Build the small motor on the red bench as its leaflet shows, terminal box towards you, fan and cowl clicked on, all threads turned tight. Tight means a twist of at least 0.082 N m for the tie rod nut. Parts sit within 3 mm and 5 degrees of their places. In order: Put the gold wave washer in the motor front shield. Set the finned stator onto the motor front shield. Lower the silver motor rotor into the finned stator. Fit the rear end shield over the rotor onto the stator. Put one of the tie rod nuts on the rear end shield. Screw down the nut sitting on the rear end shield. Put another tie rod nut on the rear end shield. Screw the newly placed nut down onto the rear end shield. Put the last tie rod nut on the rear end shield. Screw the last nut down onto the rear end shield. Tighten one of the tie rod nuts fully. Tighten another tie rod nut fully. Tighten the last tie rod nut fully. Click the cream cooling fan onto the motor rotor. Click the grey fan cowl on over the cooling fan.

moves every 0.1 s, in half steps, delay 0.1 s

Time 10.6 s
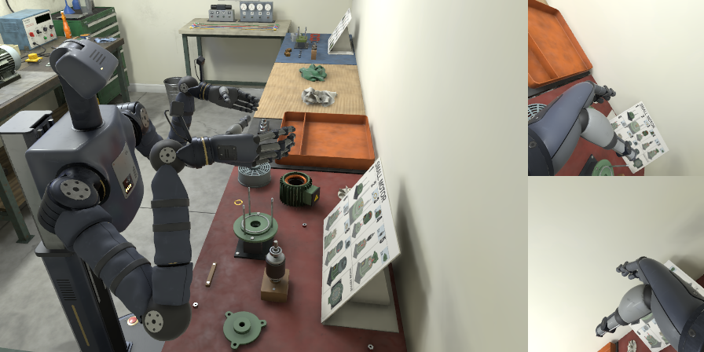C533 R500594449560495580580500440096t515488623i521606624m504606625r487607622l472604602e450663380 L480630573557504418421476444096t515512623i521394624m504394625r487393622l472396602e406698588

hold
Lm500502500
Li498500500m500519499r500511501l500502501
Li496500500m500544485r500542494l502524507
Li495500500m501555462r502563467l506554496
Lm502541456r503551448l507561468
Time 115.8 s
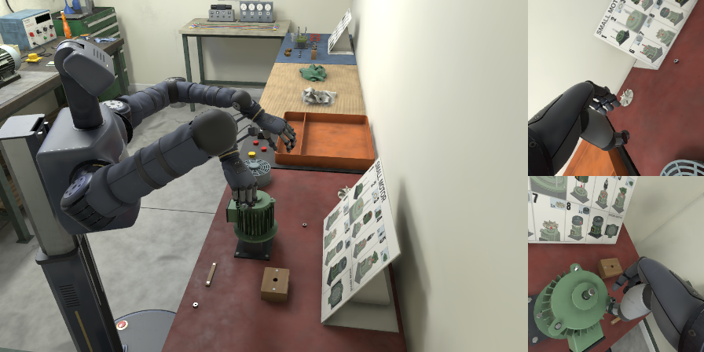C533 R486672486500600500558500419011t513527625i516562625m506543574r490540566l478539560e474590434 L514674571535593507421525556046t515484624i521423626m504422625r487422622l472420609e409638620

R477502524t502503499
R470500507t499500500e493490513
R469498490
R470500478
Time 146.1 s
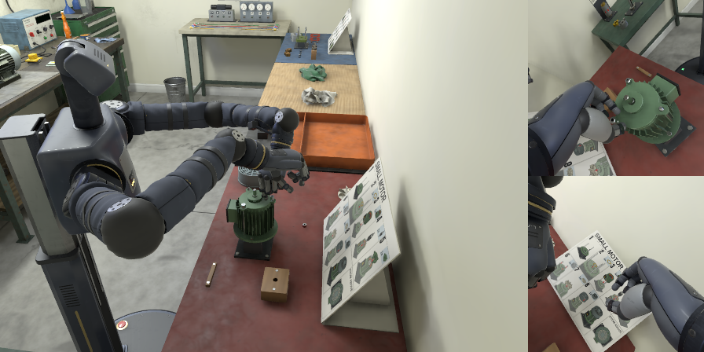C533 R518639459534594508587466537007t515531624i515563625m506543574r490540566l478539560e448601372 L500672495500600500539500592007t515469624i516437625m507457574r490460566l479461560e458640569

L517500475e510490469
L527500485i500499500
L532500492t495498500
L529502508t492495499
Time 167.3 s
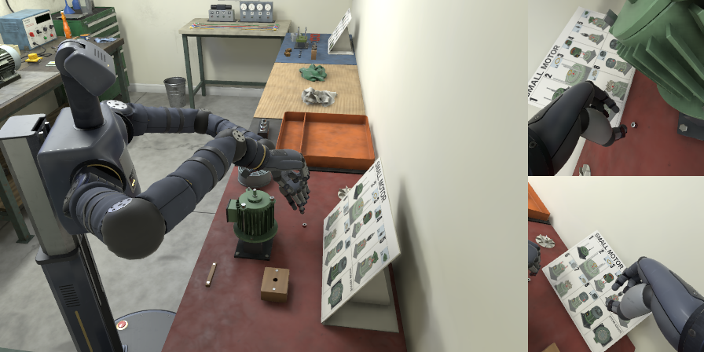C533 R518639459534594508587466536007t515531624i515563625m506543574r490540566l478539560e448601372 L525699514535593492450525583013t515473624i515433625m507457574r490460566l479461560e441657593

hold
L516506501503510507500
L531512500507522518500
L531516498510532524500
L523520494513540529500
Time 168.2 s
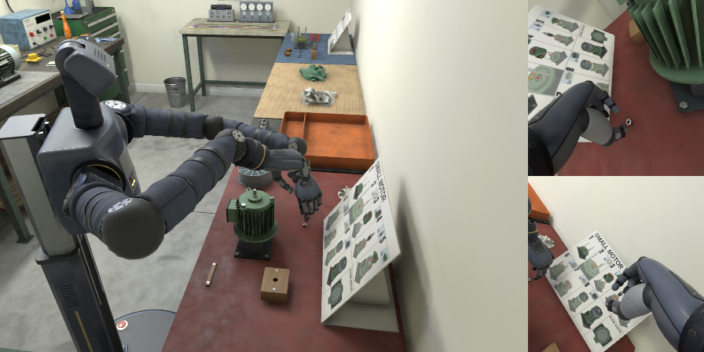C533 R518639459534594507587466536007t515531624i515563625m506543574r490540566l478539560e448601372 L531706513506600497480504598013t515473624i515433625m507457574r490460566l479461560e455654570

L502536502
L500528502502502500500
hold
L500504502
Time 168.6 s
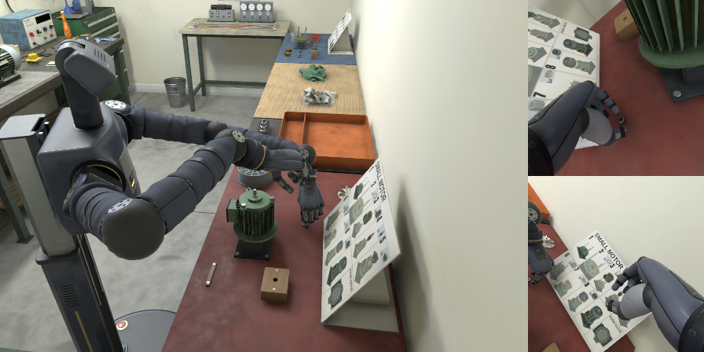C533 R518639459534594508587466536007t515531624i515563625m506543574r490540566l478539560e448601372 L531713513501600500488500599013t515473624i515433625m507457574r490460566l479461560e457654560

hold
hold
Lt500496500i500503500
Li500504500
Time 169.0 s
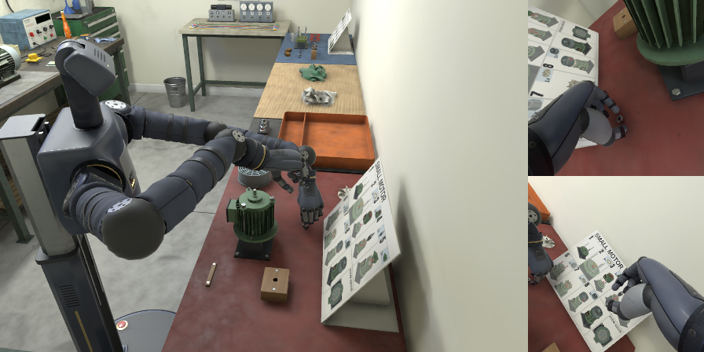C533 R518639459534594508587466536007t515531624i515563625m506543574r490540566l478539560e448601372 L531714513501600500488500599013t515473624i515434625m507457574r490460566l479461560e457655560

Lt500496500i500504500
Lt500496500i501504500
Li501504500
Lt499497500i500504500
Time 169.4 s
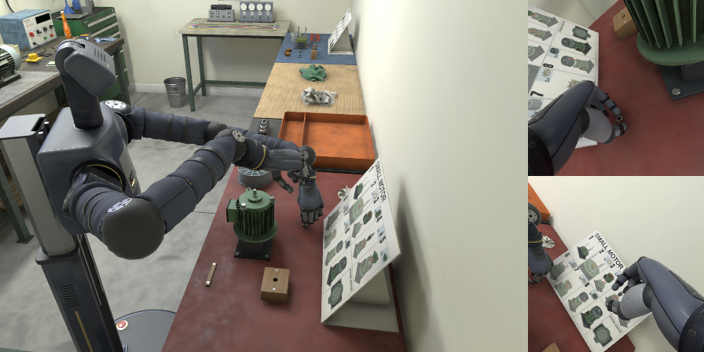C533 R518639459534594508587466536007t515531624i515563625m506543574r490540566l478539560e448601372 L531714513501600500488500599006t515468624i516438625m507457574r490460566l479461560e457655560

Lt500497500i500504500
Lt500496500i500504500
L500500500t500501500i500501500
Lt501496498i501505498m500500499l500500499
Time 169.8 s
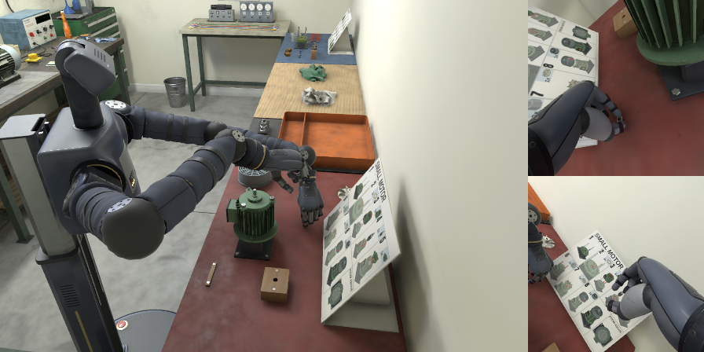C533 R518639459534594508587466536007t515531624i515563625m506543574r490540566l478539560e448601372 L531714513501600500488500599002t515466625i516442626m507457574r490460566l479461560e457655560

Lt501492497i502508497m500500497r500500497l501500497
Li501507497
Lm500500497r500500497
Lm500500497r500500497l501500498
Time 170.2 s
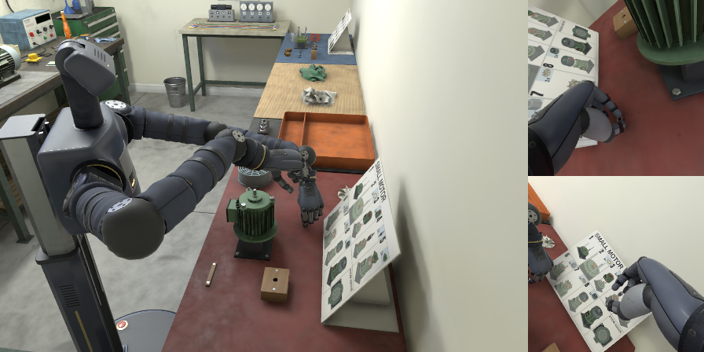C533 R518639459534594508587466536007t515531624i515563625m506543574r490540566l478539560e448601372 L532714513501600500488500599001t515466624i516443625m507457571r490460563l479461557e457655560

Li501506498m500500497l500500498
Lm500500497r500500497l500500498
Lm500500497r500500497l500500498
L500496500
L500480500500498500500m500500497r500499498l500499498
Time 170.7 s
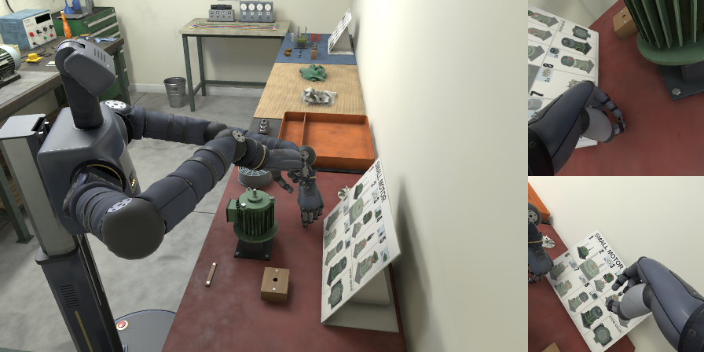C533 R518639459534594508587466536007t515531624i515563625m506543574r490540566l478539560e448601372 L531714513501600500488500599001t515466624i516443625m507456567r490460560l479461554e457655560

L498460500500494500500
L494440501500486500500e497472546
L488424500500478500500m500499498r499499499l500499499
L478412498500462500500
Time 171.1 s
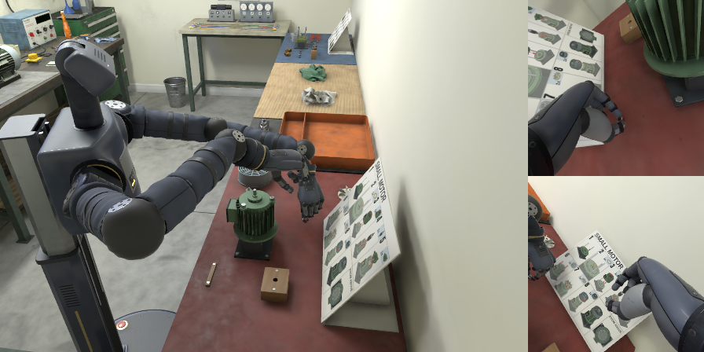C533 R518639459534594508587466536007t515531624i515563625m506543574r490540566l478539560e448601372 L531706513501600501483500599001t515466624i516443625m507456565r490459558l479460552e457651565

L470408496500448500500
L466416498498442502500r500499499l500499499
L466428496498440502500e477446557
L467440494498438502500e479438545
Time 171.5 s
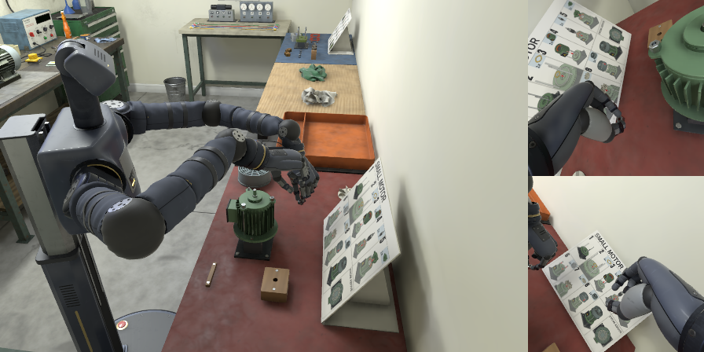C533 R518639459534594508587466537007t515531624i515563625m506543574r490540566l478539560e448601372 L526687513501600501451500587002t515466624i516443625m507455563r490459557l478459551e452642581

L467446494498438500500e484440532
L460450495498438500500e488452520
L456452494500436502500e492452509
L448460494500436502500
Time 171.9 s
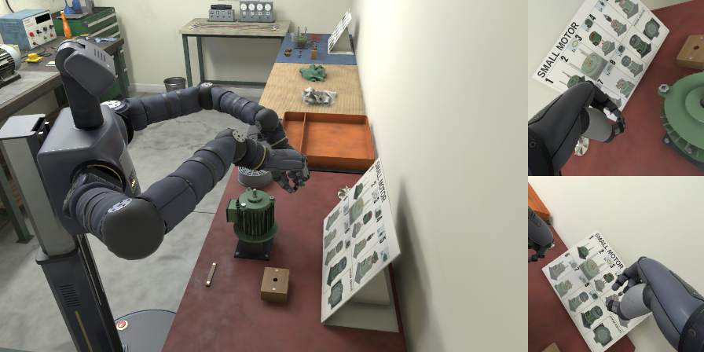C533 R518639459534594508587466536007t515531624i515563625m506543574r490540566l478539560e448601372 L518675511501600500418501557002t515466624i516443625m507455563r490458556l478458551e448630589

L439468490500438502500
L427478490498442500500
L417488488500446500500
L416496490500456502500
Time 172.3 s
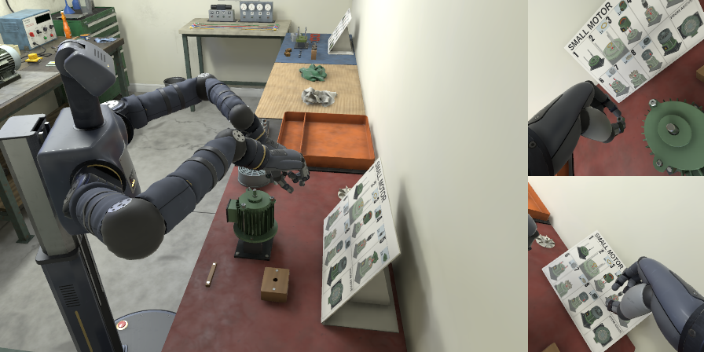C533 R518639459534594508587466536007t515531624i515563625m506543574r490540566l478539560e448601372 L505668510501600500401501515002t515466624i516443625m507455563r490458556l478458551e448622589

L424500492500468502500e507484483
L440502493500480502500e504484489
L458502494501488504500
L478502498
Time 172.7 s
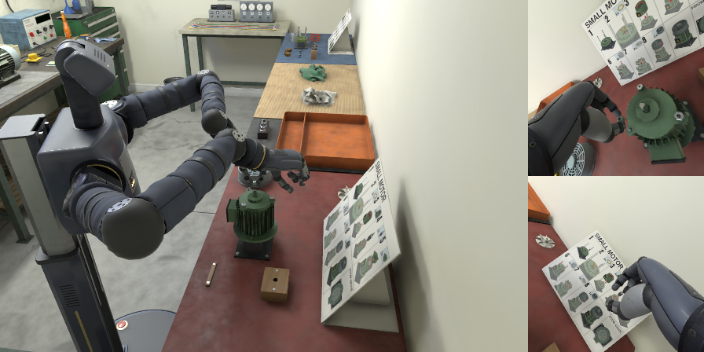C533 R518639459534594508587466536007t515531624i515563625m506543574r490540566l478539560e448601372 L489668508502600500401502490002t515466624i516443625m507455563r490458556l478458551e449618586

hold
hold
L500500500500500500500
hold
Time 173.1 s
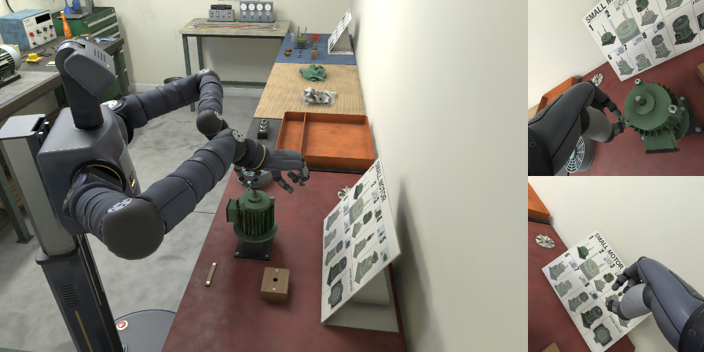C533 R518639459534594508587466537007t515531624i515563625m506543574r490540566l478539560e448601372 L487668508500600500401500488002t515466624i516443625m507455563r490458556l478458551e449618585

hold
L500504500
L500508500
L500510500
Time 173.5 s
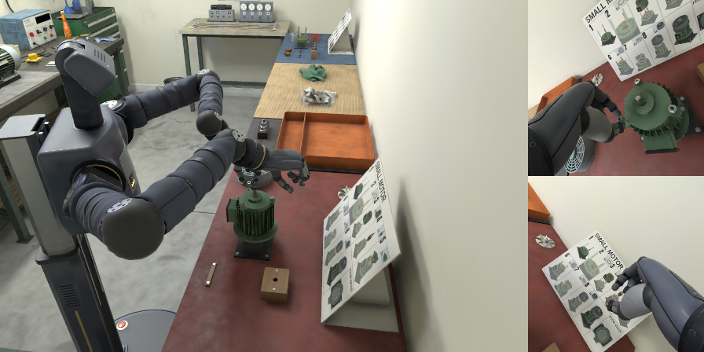C533 R518639459534594508587466536007t515531624i515563625m506543574r490540566l478539560e448601372 L487669508500600500401500488002t515466624i516443625m507455563r490458556l478458551e449619585

L500510500
L500510500
L498510500
hold
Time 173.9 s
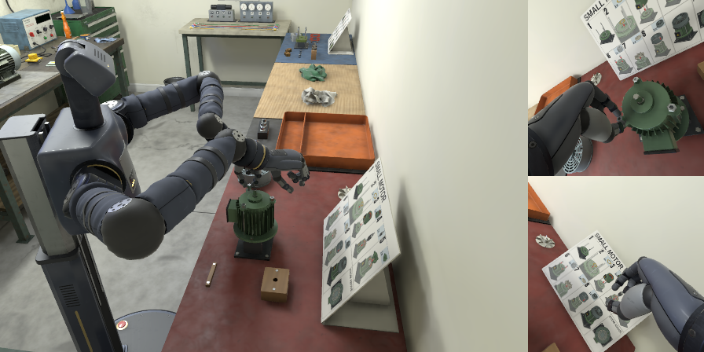C533 R518639459534594508587466536007t515531624i515563625m506543574r490540566l478539560e448601372 L487671508501600500401501488001t515465624i516443625m507455563r490458556l478458551e450619585

hold
hold
L502500500
L502500500500502500500
L502500500500514500500
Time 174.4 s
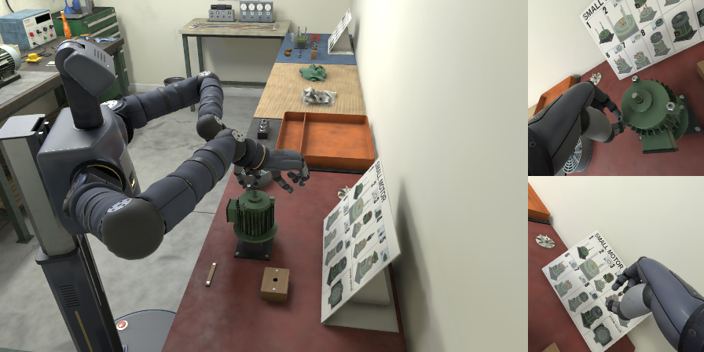C533 R518639459534594508587466536007t515531624i515563625m506543574r490540566l478539560e448601372 L486671508500600500401501488002t515466624i516443625m507455563r490458556l478458551e450620585

L502500500500528500500
L500500500500542500500
L500500498500552500500
L500500498500556500500
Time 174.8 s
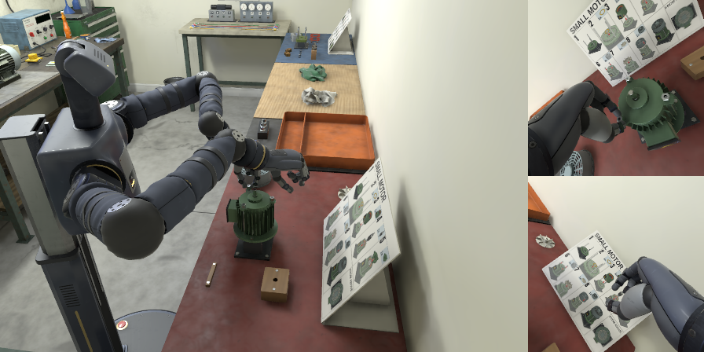C533 R518639459534594508586466537007t515531624i515563625m506543574r490540566l478539560e448601372 L486671508501600501401500512002t516466624i516443625m507455563r490458556l478458551e447621589

L500500498500556500500e475508534
L500500498500558500500
L500500498500558500500
L502500498498554500500
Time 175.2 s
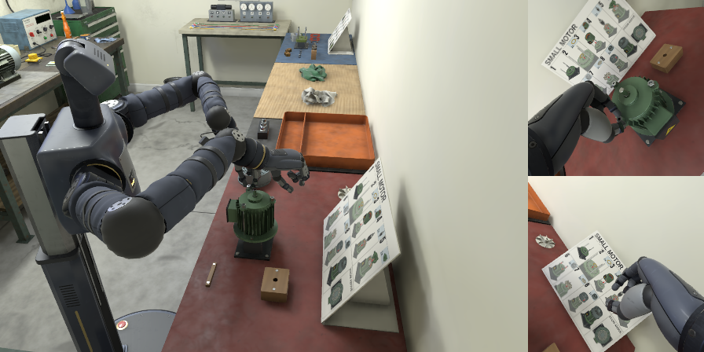C533 R518639459534594508586466537007t515531624i515563625m506543574r490540566l478539560e448600372 L486671508501600501414500552002t516466624i516443625m507455563r490458556l478458551e442623597

L500500498498548500500
L500500498500540500500
L500500498500530500500
L500500498500518500500
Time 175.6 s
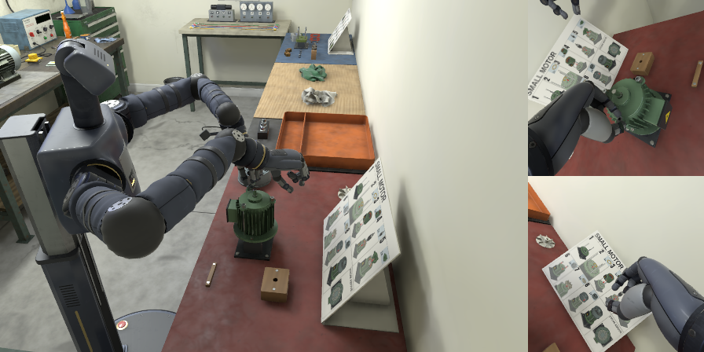C533 R518639459534594508587466537007t515531624i515563625m506543574r490540566l478539560e448601372 L486671507501600500436500577002t516467624i516444624m507455563r490458556l478458551e440626600

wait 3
Lt500496499i500502500
Lt500499500i500499500
Lt500501500i500498500
Lt500502500
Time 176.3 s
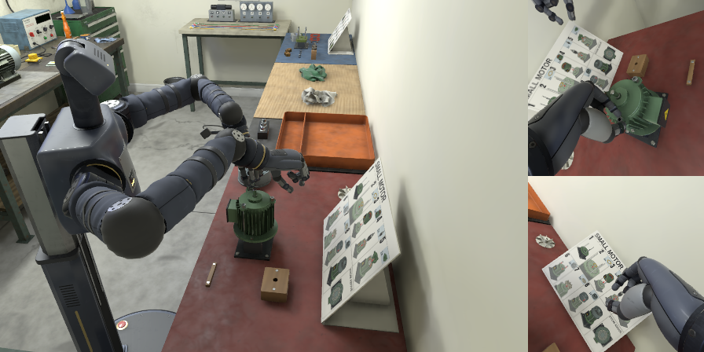C533 R518639459534594508586466537007t515531624i515563625m506543574r490540566l478539560e448601372 L486671507501600500440501580004t516468624i516443625m507455563r490458556l478458551e439627600

hold
hold
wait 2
L500500500500490500500t500499500
L500500502500472500500e501484496
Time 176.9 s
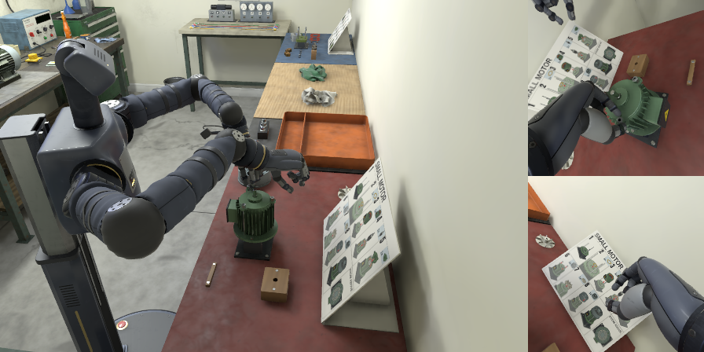C533 R518639459534594508587466536007t515531624i515563625m506543574r490540566l478539560e448601372 L486671507501600500440501580006t516470624i516442625m507455563r490458556l478458551e440627600

L498500502500454500500
L498500500500442500500
L498500500500438500500i500498500m500500502r500501502l500501501
L500500500500436500500
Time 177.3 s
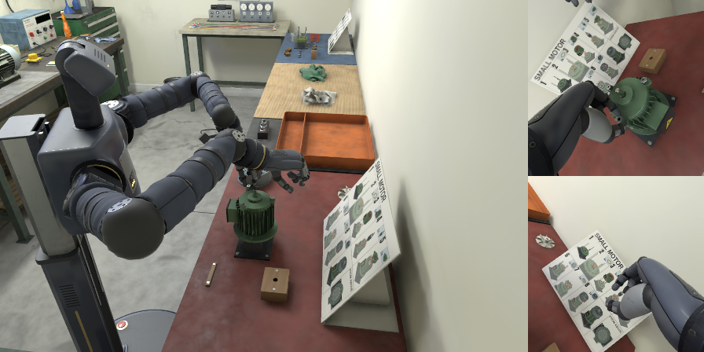C533 R518639459534594508587466536007t515531624i515563625m506543574r490540566l478539560e448601372 L486671507501600500419501558005t516469624i516442625m507455563r490458556l478458551e441624599

L500500500500436500500
L498502500500436502500i499499500m500500502r500500501l501500501e531484457
L498502500500440502500m500501503r500500502l501501502
L498500500500448500500m500502504l501501504
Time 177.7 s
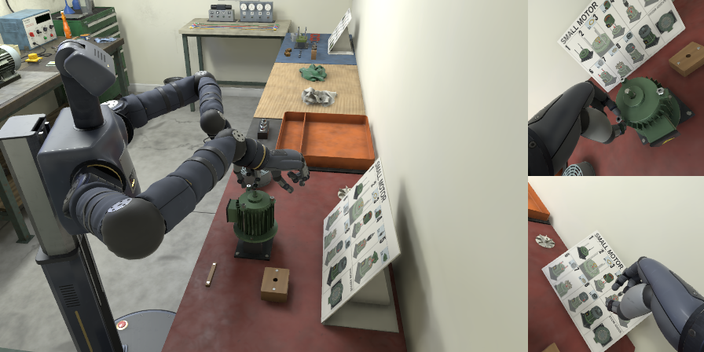C533 R518639459534594508587466536007t515531624i515563625m506543574r490540566l478539560e448601372 L486672508500600500401500515006t516469624i516440625m507455565r490459558l478459552e446621591

L495500505500464500500i500499501r500500502
L489500516500482500500m499501503r500500502l500501504
L485500513r500500502l500500502
L485500493m500500502r500500502e503494494
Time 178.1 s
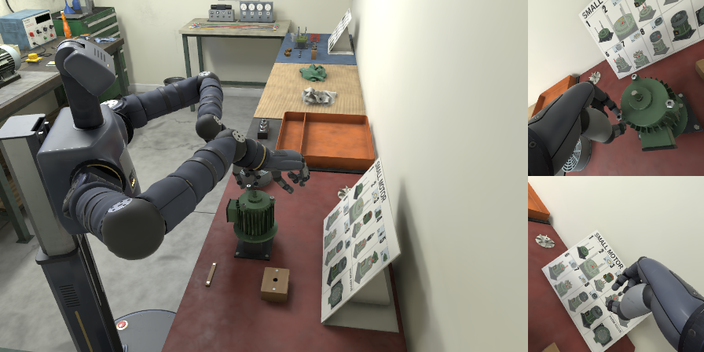C533 R518639459534594508587466536007t515531624i515563625m506543574r490540566l478539560e448601372 L485672509500600500401500487006t516469624i515437626m507457569r490459561l478460556e449620587

L491500474i500501499m500499502r500500502e513490476
L498502465i500504499l501500501
L512502470i501507498
L529500489i501508498
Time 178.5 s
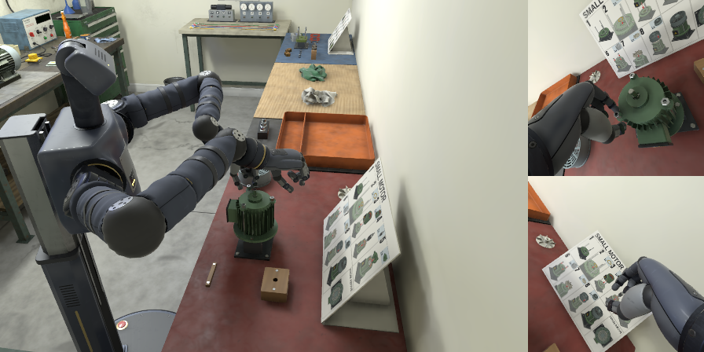C533 R518639460534594507587466537007t515531624i515563625m506543574r490540566l478539560e448601372 L484672506500600500401500487009t516469624i514432626m506457572r490459563l478460558e451619583

L531500510i500502499m500500501r500501501
L519500526i500499500r500500502l500501501
L504500531i500498501m500500502r500500502
L494500533t498499500
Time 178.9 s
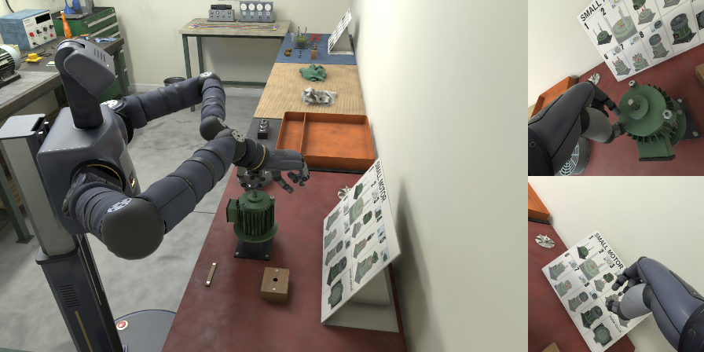C533 R518639459534594508587466536007t515531624i515563625m506543574r490540566l478539560e448601372 L489672506500600500401500487007t517470625i516439625m506457573r490460564l479461558e451620583

L485500528t493498499
L471500515t492495499
L471500494
L480500478t500499500
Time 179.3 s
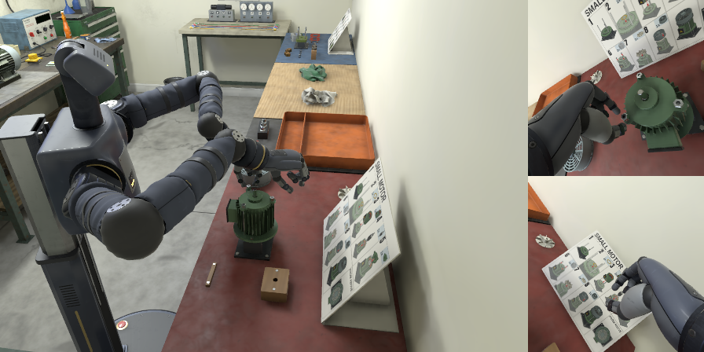C533 R518639459534594508587466536007t515531624i515563625m506543574r490540566l478539560e448601372 L485672511500600500401500487007t514469624i516437626m506457574r490459566l479461559e448620588

L494500466t502501500e515490472
L503500462t502501500
L514500470i501506499
L528500491i500507498
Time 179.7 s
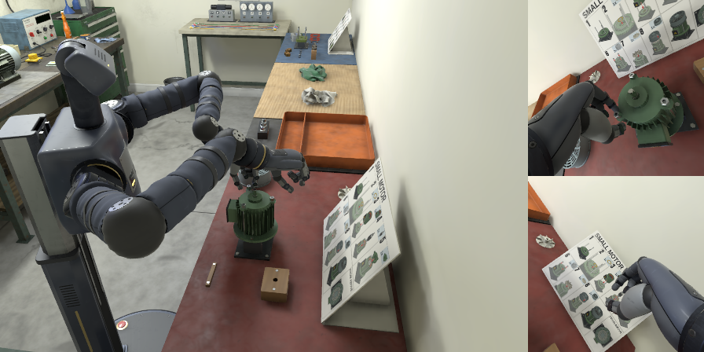C533 R518639460534594508587466537007t515531624i515563625m506543574r490540566l478539560e448601372 L484672506500600500401500487010t515469624i515432626m506457574r490459566l479461559e451619583

L531500510i500502499
L519500526
L506500532i500499500
L496500534i500499501
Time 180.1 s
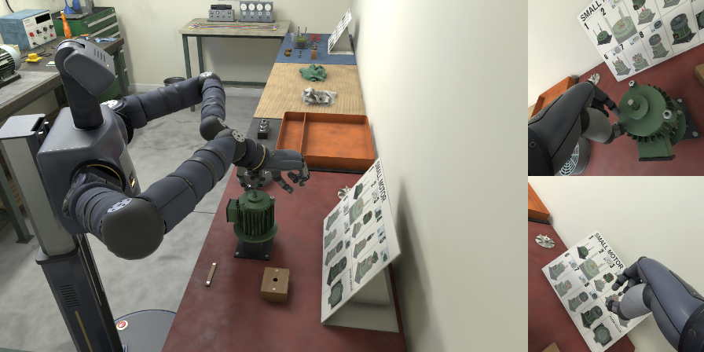C533 R518639459534594508587466536007t515531624i515563625m506543574r490540566l478539560e448601372 L489672506500600500401500487008t517470624i516438625m506457574r490459566l479461559e451620583

L483502527t494497500
L471502515t493494499
L469500494
L480498478t500499500
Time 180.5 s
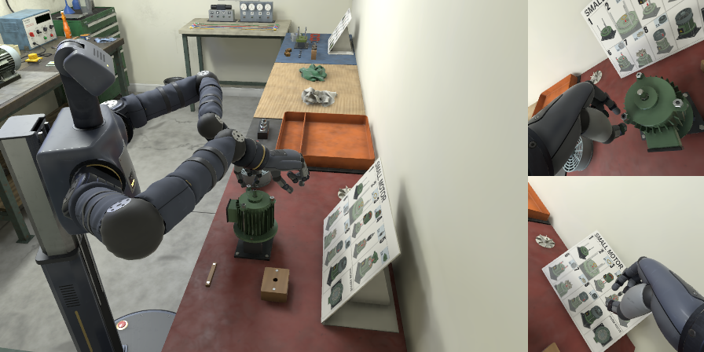C533 R518639459534594508587466536007t515531624i515563625m506543574r490540566l478539560e448601372 L485672511500600500401500487007t515469625i516437626m506457574r490459566l479461559e448620588

L494498466t501501500e515490472
L505500462i500502499
L514500470i501507498
L528500491i501507498
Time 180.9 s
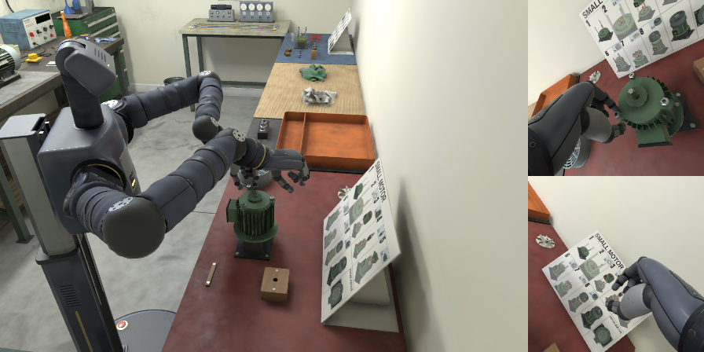C533 R518639460534594508587466537007t515531624i515563625m506543574r490540566l478539560e448601372 L484672506500600500401500487009t514469624i515432627m506457574r490459566l479461559e451619583

L531500510i500502500
L519500526i500499500
L504500531
L494500533i500499500
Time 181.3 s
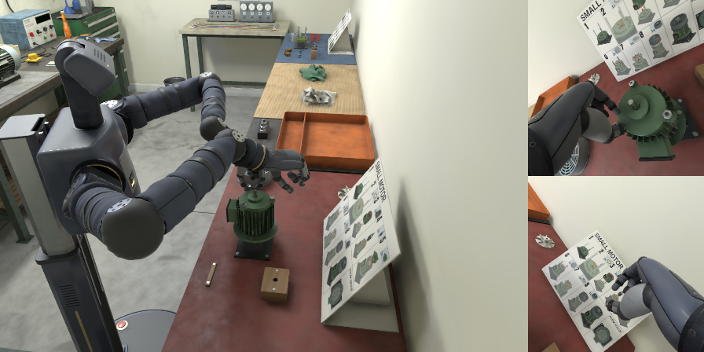C533 R518639459534594508587466536007t515531624i515563625m506543574r490540566l478539560e448601372 L489672506500600500401500487008t517470625i515438625m506457574r490459566l479461559e451620583

L485500528t494497499
L471500515t494495499
L469500494t498497499
L480500476t501499500e510488481
